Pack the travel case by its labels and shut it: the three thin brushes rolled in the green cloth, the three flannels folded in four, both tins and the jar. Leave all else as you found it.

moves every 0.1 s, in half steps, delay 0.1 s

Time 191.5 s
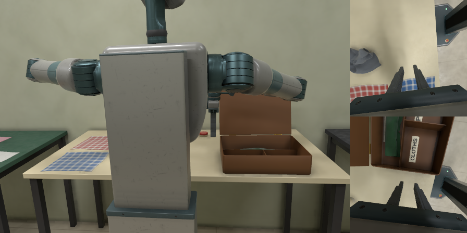C513 R539599560499600504487504401037e623542531 L427602578502600500488500401034e349512548

R375508482e394522580 L501502458500500500503
R375508484e390518575 L502504460500500500495
R375510484498500502497e387518567 L501504458
R378510485498498502507e391490566 L502502460
R384508485e394486558 L502502462
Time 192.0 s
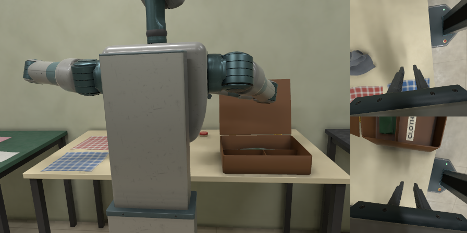C513 R512601556499600502487501401034e599546548 L427603569502600500488500401032e347513546

R396506485 L504502463
R406506486 L502502468
R418506489498500502500 L503500472
R430506490498500502503 L503500475e500496500
R443504492 L504500479
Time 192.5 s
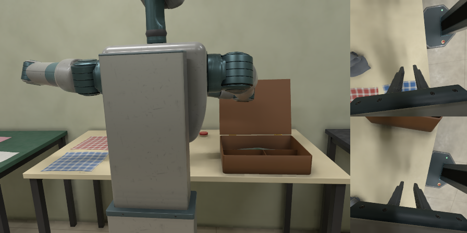C513 R491603554499600501488500401037e578545558 L427604563502600500488500401032e346514544

R455502493500500502497 L502500484
R473500495
hold
hold
L504498498
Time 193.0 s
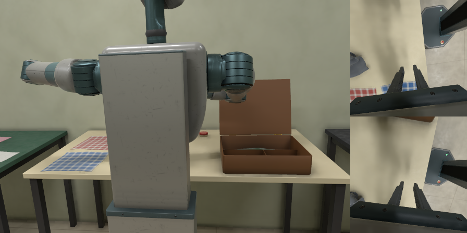C513 R484604553498600500488500401034e569547560 L427604560502600500488500401032e346514544

hold
R502498498500500500503
hold
R500498498500500500497
hold
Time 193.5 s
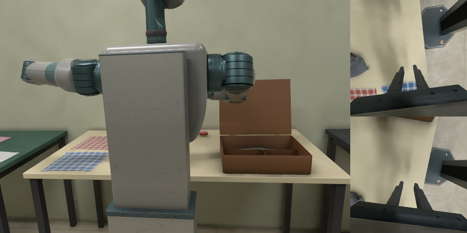C513 R484604553498600500488500401037e569547560 L427604560502600499488500401032e346514544

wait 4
R504500498
R504500498500500500503
hold
R504498498500500500497
hold
